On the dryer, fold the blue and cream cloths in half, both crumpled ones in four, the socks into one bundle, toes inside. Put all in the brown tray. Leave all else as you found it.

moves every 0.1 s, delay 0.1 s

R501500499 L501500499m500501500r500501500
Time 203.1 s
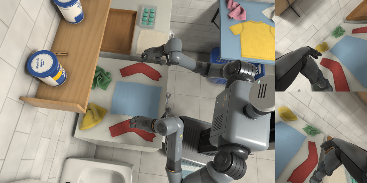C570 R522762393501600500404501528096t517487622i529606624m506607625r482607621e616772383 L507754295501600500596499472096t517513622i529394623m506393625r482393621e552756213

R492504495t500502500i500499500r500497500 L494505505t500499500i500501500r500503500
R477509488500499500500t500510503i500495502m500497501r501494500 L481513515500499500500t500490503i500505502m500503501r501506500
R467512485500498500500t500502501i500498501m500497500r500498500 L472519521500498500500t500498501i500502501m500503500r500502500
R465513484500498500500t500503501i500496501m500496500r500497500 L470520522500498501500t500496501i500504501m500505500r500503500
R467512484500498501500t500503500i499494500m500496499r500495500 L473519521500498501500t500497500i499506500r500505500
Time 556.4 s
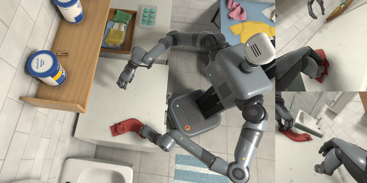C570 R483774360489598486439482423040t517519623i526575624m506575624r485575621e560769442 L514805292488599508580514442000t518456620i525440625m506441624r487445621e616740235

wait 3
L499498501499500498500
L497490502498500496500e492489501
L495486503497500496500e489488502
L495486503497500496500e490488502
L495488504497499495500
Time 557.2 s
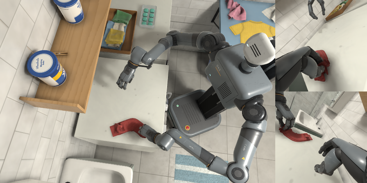C570 R483774360489598486439482423040t517519623i526575624m506575624r485575621e560769442 L513801293492600506581510442000t518456620i525440625m506441624r487446621e614737235

L493488504496497494500
L491490505495497493500
L490491507496497494500t503480491
L489492508496497494500
R500501500 L490493507496497494500m500509496
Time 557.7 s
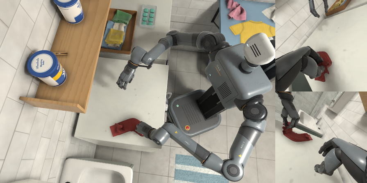C570 R483774360489598486439482423040t517519623i526575624m506575624r485575621e560769442 L509795295503600498583496445000t518456620i525440625m506441624r487446621e605733238

L494496504497498496500t503480490i498519493r500501500
Lm500510496
L500501500
Lt503479490
Li498519492r500501500
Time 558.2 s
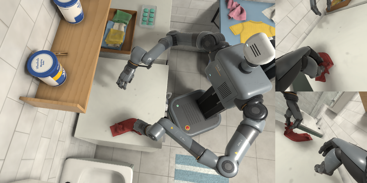C570 R483774360489598486439482423040t517519623i526575624m506575624r485575621e560769442 L507793297509599494584489448000t518456621i525440625m506441625r487447621e600731242

L499501501
L493502503498498496500
L487502506495496491500m500510495
L484503508494495489500
L485503508494495489500t503478489
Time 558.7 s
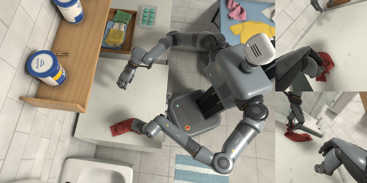C570 R483774360489598486439482423040t517519623i526575624m506575624r485575621e560769442 L503793299518598490585480451000t518456621i525440625m506441625r487448621e595731246

L488503506494495490500
L490503505494496490500
L492506504495496490500
L492508504496497491500
L493510503496497491500
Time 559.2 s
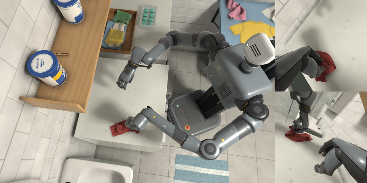C570 R483774360489598486439482423040t517519623i526575624m506575624r485575621e560769442 L498795301538591483582458462000t518456621i525440625m506441625r487448621e582730260

L494511502496497491500
L495510502496497491500
L497508501496497492500
L499505501497498495500
hold
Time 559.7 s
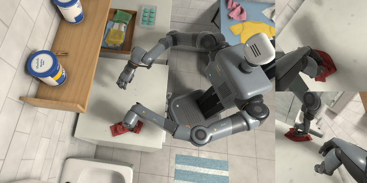C570 R483774360489598486439482423040t517519623i526575624m506575624r485575621e560769442 L496799302553582479576443469000t517456621i525440625m506442625r487448621e574732276

Lm500510496
hold
hold
Li498519492
Lt503478489
L498500501500500499500t502485493i499515494m500508496r500499500
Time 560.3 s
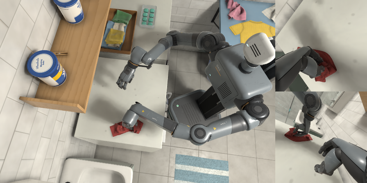C570 R483774360489598486439482423040t517519623i526575624m506575624r485575621e560769442 L496799302553582479576442470000t517456621i525440625m506442625r487448621e573732277

L496499501499500498500t500499500i500506498m500502499r500495500
L494498502t499510502i500499499m500498499r499493499
L494498502499500499500t499510503i500499500m500498500r499493500
L495497502500500500500t500515502i501493500m500493500r499492500
L495496502501500502500t500507501i500497500m500497500r500496500
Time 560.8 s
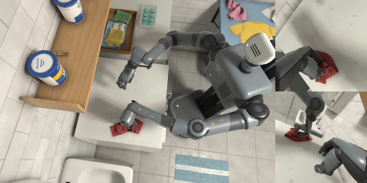C570 R483774360489598486439482423040t517519623i526575624m506575624r485575621e560769442 L494798303555580478575440471009t517465623i525440624m506440624r486440621e571732284

L495494501501500503500t500508500i501493500m500493500r499493500
L495493500501500503500t500501500i500499500m500499500r500498500
L494493501501500503500t500505500i501494500m500494500r499493500
L494493501501500503500t500501500i500498500m500498500r500498500
L494492500502497506500t500506500i501494500m500493500r499493500
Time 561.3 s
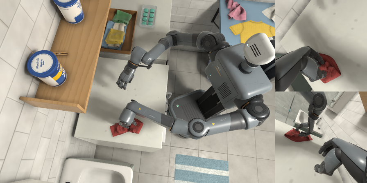C570 R483774360489598486439482423040t517519623i526575624m506575624r485575621e560769442 L491794304551583479578445469025t517474624i525433624m506433625r486432621e571730284

L494490498502493510500t500502500i500499500m500498500r500499500
L494488496503491511500t500505500i500496500m500496500r500496500
L494487495503491511500t500502500i500498500m500499500r500499500e511491473
L493487495503492512500t500503500i500497500m500497500r500497500e511492474
L493488495503492512500e510493477
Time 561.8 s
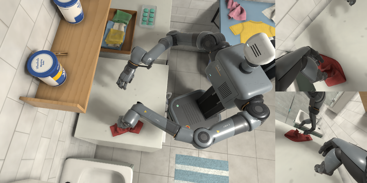C570 R483774360489598486439482423040t517519623i526575624m506575624r485575621e560769442 L487788303537592489590461479034t517479624i526428624m506428625r485428621e574727273

L495489494502491511500t500502500i500498500m500498500r500498500
L496490495502491511500t500502500i500498500m500498500r500498500
L498495496503492511500m500499500
L499496497503492510500
L500498499502495506500
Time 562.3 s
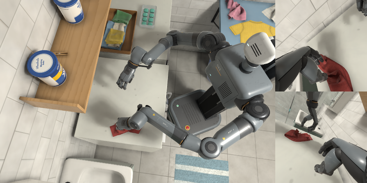C570 R483774360489598486439482423040t517519623i526575624m506575624r485575621e560769442 L483783301518598498598482492040t516481624i526425625m506425625r485425621e581725261

L500500500
hold
hold
hold
hold
L490508498500496502500t500499500i500501500m500501500r500501500
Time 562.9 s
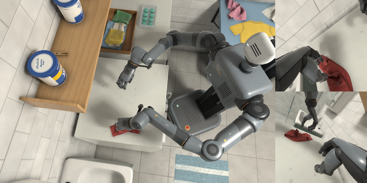C570 R483774360489598486439482423040t517519623i526575624m506575624r485575621e560769442 L483782300514599500599486495040t516481624i526425625m506425625r485425621e582725258

L479516496499493503500t500498500i500502500m500502500r500502500
L476519495499491502500t501495499m500501500
L478517496499491503500t500498500m500502500r500502500
L481515496499491503500t500496500i500501500
L484513496500491503500t500492498i500504499m500503499r500502500
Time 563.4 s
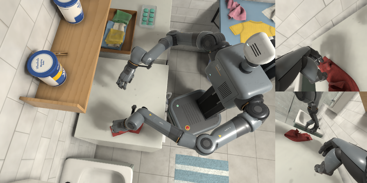C570 R483774360489598486439483423040t517519623i526575624m506575624r485575621e560769442 L474789299511599500599489507035t517478623i526427624m506427625r485427621e578730266

L485511497500491504500t500499500i500501500m500501500
L487510497499491503500t501495499i500503500m500503500r500502500
L490508498499492503500t500503501i500500501m500501501
L492506499499492503500t500499500i500501500m500501500r500502500
L495505499500491503500t500492499i500505499m500503499
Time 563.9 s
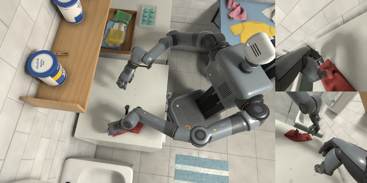C570 R483774360489598486439482423040t517519623i526575624m506575624r485575621e560769442 L466794297506600501597494523027t517473623i526430624m506430625r485429621e574734276

L497503499500491503500t500501501i500501500m500501500
hold
Lt500506501
L500501499
hold
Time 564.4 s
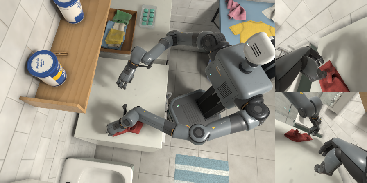C570 R483774360489598486439482423040t517519623i526575624m506575624r485575621e560769442 L464795297502600501594498534027t517474624i526431625m506431625r485431621e573735278

L500502500
L499508500500499499500
L498514498501499498500
L498516499501500497500
L498514499501500497500
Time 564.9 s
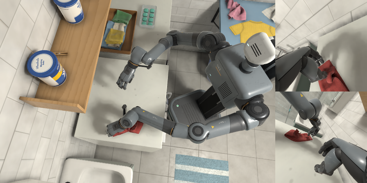C570 R483774360489598486439482423040t517519623i526575624m506575624r485575621e560769442 L464798297503600502594496535028t517476624i526431625m506431625r485431621e573736281

L499512500
L500511500
L501510500
L500507499500500500500
hold
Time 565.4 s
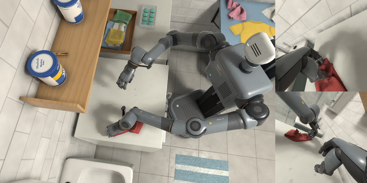C570 R483774360489598486439482423040t517519623i526575624m506575624r485575621e560769442 L463804297506600503594493535028t517476624i526431625m506431625r485431621e572739287

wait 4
Lm500499500
hold
Lt499499499
hold
hold
hold
L501505500i500500501m500500501r500502500
L502506500t501496500i500502500m500501500r500505500
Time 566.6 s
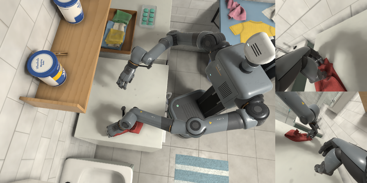C570 R483774360489598486439482423040t517519623i526575624m506575624r485575621e560769442 L463804297506600503594494535027t516475623i525431624m506431624r485431621e572740287

Lt502485497i499508498m500504499r500505500
L503506501t503474492i499515495m500508497r500505500e502498493
L503506501499500500500t503473490i499515495m500509497
L503504500i499511496m500507498r500503500
L503503501500500501500t502486494i499510497m500505499r500503500
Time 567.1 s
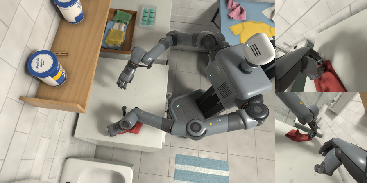C570 R483774360489598486439482423040t517519623i526575624m506575624r485575621e560769442 L464805297505600502594495535001t518457619i525441622m506439622r486437621e572739284

L503503501m500505499r500503500
L503504501t502486494i499512497m500506499r500503500
L503504501499500501500t502485493r500503500
L503504501499500503500t502484493i499513496m500507499r500503500
L504504501499500504500t502483492i499514495m500507498r500503500
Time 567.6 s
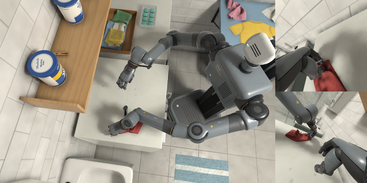C570 R483774360489598486439482423040t517519623i526575624m506575624r485575621e560769442 L465805297502600501594498535000t518457619i525442623m506440623r486442621e573739281

L504504501498500504500t503482492
L503504501498501504500i499515495m500507497r500502500
L502504501499501503500
L502504501500500501500t503481491m500508497
Lr500501500
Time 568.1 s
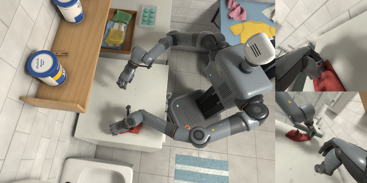C570 R483774360489598486439482423040t517519623i526575624m506575624r485575621e560769442 L466805297495600498594506534000t517457620i525442624m506442623r487445621e575740275

Lt503480491i499516493r500501500
Lm500508497
Lr500501500
hold
Lr500501500
hold
L500503500
L501496501500501500500
L503488501500502501500
L504483502499502501500
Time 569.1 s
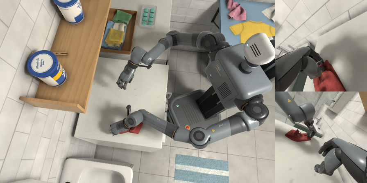C570 R483774360489598486439482423040t517519623i526575624m506575624r485575621e560769442 L466803298495600498594506534000t517456620i525442624m506442624r487447621e576739274

L505483502499502501500t503480491m500508497e503487489
L506484503500504502500
L507486502500505503500i499517493
L508487502499505503500t503479490m500509496r500501500
L509488502499505503500i499518493
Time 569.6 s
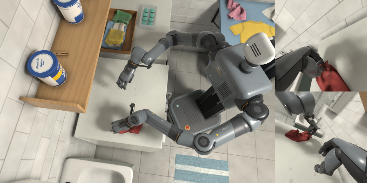C570 R483774360489598486439482423040t517519623i526575624m506575624r485575621e560769442 L469794299490599498596510527000t517456620i525442624m506443624r487447621e578734267

L511488503499505503500
L513489503499506503500r500501500
L513491503500506503500
L513493503500505503500
L508496502
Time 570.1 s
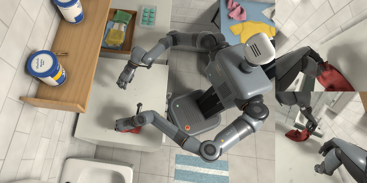C570 R483774360489598486439482423040t517519623i526575624m506575624r485575621e560769442 L475788300484599497597516517000t517456621i524442625m506443624r487448621e583732258

L503499501
L500501500
hold
hold
hold
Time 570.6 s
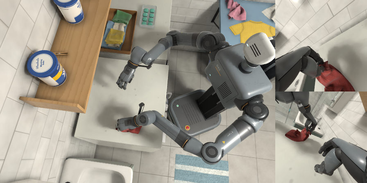C570 R483774360489598486439482423040t517519623i526575624m506575624r485575621e560769442 L477787300483599497597517516000t517456621i524442625m506443624r487448621e585731256

hold
hold
L508497501500504503500
L516493502499508505500e514495483
L520492501499509506500e518495480
L520494501500510506500m500509496e519498481
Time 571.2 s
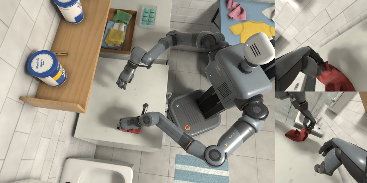C570 R483774360489598486439482423040t517519623i526575624m506575624r485575621e560769442 L481785301478598498597522508000t517456621i524442625m506443624r487448621e588731252

L519498501500510506500e520501482
L517499500500509506500
L517502499500509506500
L518503498501509507500
L518506498501509507500
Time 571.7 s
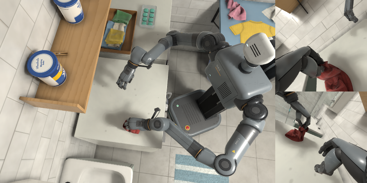C570 R483774360489598486439482423040t517519623i526575624m506575624r485575621e560769442 L490783301466594503594534492000t517456621i524442625m506443624r487448621e599732242

L518508497501508507500
L516508497502508508500
L515510497502509508500
L513512496501507506500
L511514496501506506500
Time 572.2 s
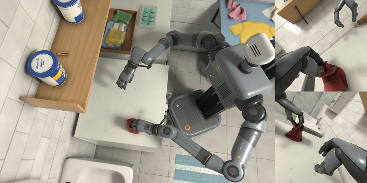C570 R483774360489598486439482423040t517519623i526575624m506575624r485575621e560769442 L498787300454588512586547479000t517456621i524442625m506443624r487448621e612741237

L510516497502505506500
L509517497502505505500
L507514498502505506500
L506511498502504506500
L503507498
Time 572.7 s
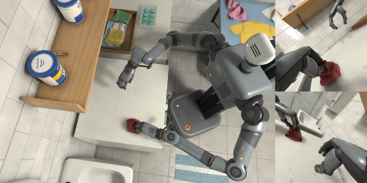C570 R483774360489598486439482423040t517519623i526575624m506575624r485575621e560769442 L502793298446582519578557473000t517456621i524442625m506443624r487448621e622755237

L501502499500501501500
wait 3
L500501500
hold
hold
L503503500501500501500
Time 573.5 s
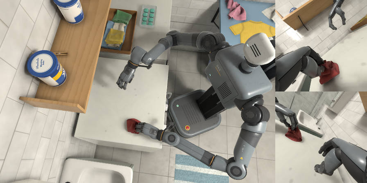C570 R483774360489598486439482423040t517519623i526575624m506575624r485575621e560769442 L503794298445581520576559472000t517456621i524442625m506443624r487448621e625759239

L507506498502500503500
L509507497502500504500
L508506497501500505500
L507505498501500505500
L506505498501500504500
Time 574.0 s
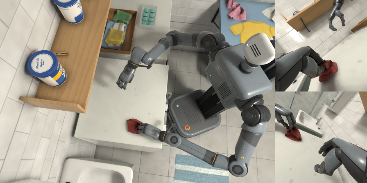C570 R483774360489598486439482423040t517519623i526575624m506575624r485575621e560769442 L506796297440577522573563474000t517456621i524442625m506443624r487448621e632768242

L504503499501500503500
hold
hold
L500501500
hold
Lt504479490
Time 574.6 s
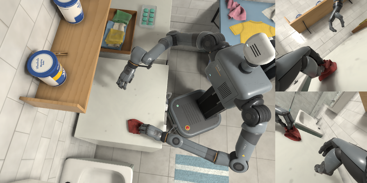C570 R483774360489598486439482423040t517519623i526575624m506575624r485575621e560769442 L507797296437574523570567475000t517456621i524442625m506443624r487448621e636774246

L502501500t503483492i499516494m500508497r500499500
L503501499t501494498i499508497m500503498r500496500
L503501499t500508502i500499500m500497500r499492500
L503500499t500508503i500499500m500499500r499494500
L504499499500500499500t500515503i501493500m500493500r499492500
L504498498500500498500t500507501i500497500m500498500r500498500
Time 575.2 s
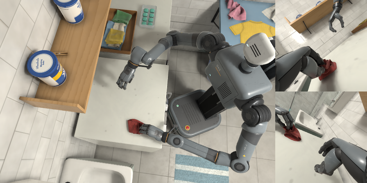C570 R483774360489598486439482423040t517519623i526575624m506575624r485575621e560769442 L509797296437574523570567475003t517461622i524442624m506441624r486442621e638773246

L505496498499500497500t500507500i501494500m500494500r499494500
L505494498499500497500t500501500i500498500m500499500r500498500
L506494498499500497500t500505500i501495500m500495500r499494500
L507493498499500497500t500509500i501491500m500491500r499490500
L507491498498502496500t500509500
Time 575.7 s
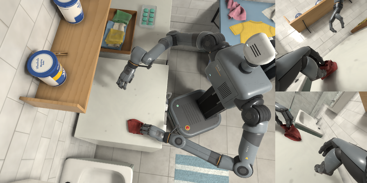C570 R483774360489598486439482423040t517519623i526575624m506575624r485575621e560769442 L511794295441578522573563474019t517471624i525435625m506436625r486436621e637765240

L508489497497504493500
L510486495496505492500
L512484493496505492500
L513483492496505492500
L514482492496505492500
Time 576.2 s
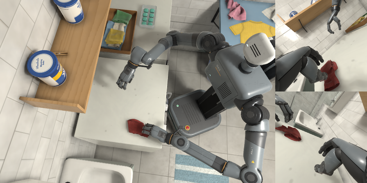C570 R483774360489598486439482423040t517519623i526575624m506575624r485575621e560769442 L517788293452585520578553465036t517479624i526427625m506427625r485427621e634743231

L514482492496505492500
L513482492497505492500
L511484493497505491500
L509486494496505491500
L507489495496505492500
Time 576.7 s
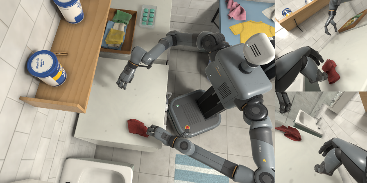C570 R483774360489598486439482423040t517519623i526575624m506575624r485575621e560769442 L524778288467593518581538455036t517479624i526427625m506427625r485426621e634713229

L505494497496505492500e488463512
L502497498497503494500
hold
hold
hold
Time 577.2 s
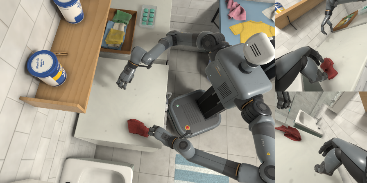C570 R483774360489598486439482423040t517519623i526575624m506575624r485575621e560769442 L527775287478596515581526448036t517479624i526427625m506427625r485426621e630697234

L498504501500493499500
L496507502500486498500r500501500
L495508503501483497500
L495507503501483497500
L495507503500483498500
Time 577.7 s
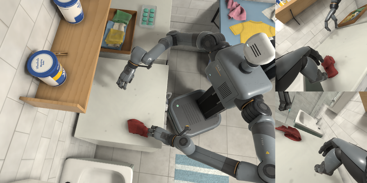C570 R483774360489598486439482423040t517519623i526575624m506575624r485575621e560769442 L526777287479597512589524462036t517480624i526427625m506427625r485427621e627695235

L495507502500483498500t500499500
L495507502501483498500i500501500e488498504
L496507502501483498500e488503503
L496508502500483497500e487505502
L495507502500484497500t500499500e486507502
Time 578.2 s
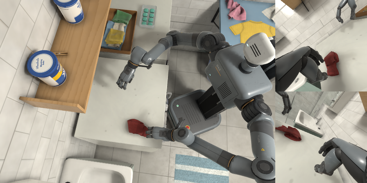C570 R483774360489598486439482423040t517519623i526575624m506575624r485575621e560769442 L523780288480598506598520493035t517479624i526428625m506427625r485427621e620693238

L495507502500483498500m500501500e485508502
L495508503501483498500e484507503
L495508503501483498500e481505506
L495507502500483498500r500501500
L495507502500483497500
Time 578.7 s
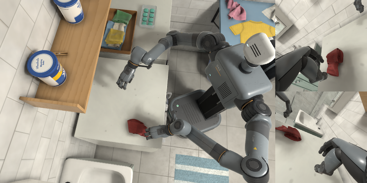C570 R483774360489598486439482423040t517519623i526575624m506575624r485575621e560769442 L521784289484599502596515525034t517478624i526428625m506428625r485427621e612697240

L494507502501483497500
L494507502501483498500
L495507502501483498500
L495508501501484497500i500501500m500501500e480498516
L495508501500483497500e480499516
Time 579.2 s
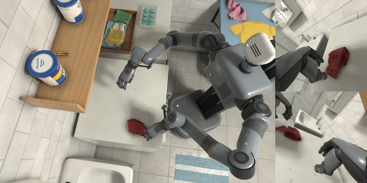C570 R483774360489598486439482423040t517519623i526575624m506575624r485575621e560769442 L518787290489599499584510554033t517478624i526428625m506428625r485428621e601698246

L494507502500483498500e481503515
L495508502501483497500r500501500e482505514
L495507501501483497500t500499500e483505515
L495507501500483498500
L495507502500483498500
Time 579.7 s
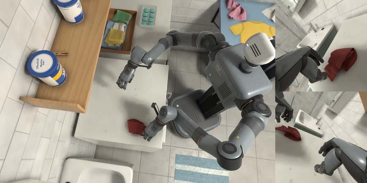C570 R483774360489598486439482423040t517519623i526575624m506575624r485575621e560769442 L516791290495600497563505578032t517478624i526429625m506429625r485429621e591700254

L495507502501485497500
L497505501501491498500
L499502500500497500500
hold
hold
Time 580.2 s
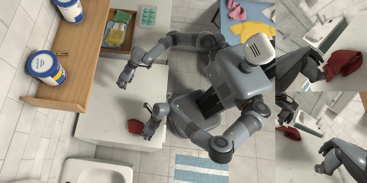C570 R483774360489598486439482423040t517519623i526575624m506575624r485575621e560769442 L514793291498600497545503589032t517477624i526429625m506429625r485429621e585703259

L501508499t500499500
L501516499r500501500
L501519499t500495499i500502500m500501500
L501517498t500499500e496505503
L501514498t500496499e497505502
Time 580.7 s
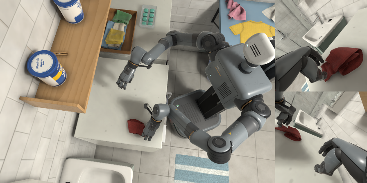C570 R483774360489598486439482423040t517519623i526575624m506575624r485575621e560769442 L514798291498600497545503589030t517476624i526429625m506429624r485430621e584706259

L501512500500500500500t500502500e498505501
L501511500
L500510500
L500508499
L500506500
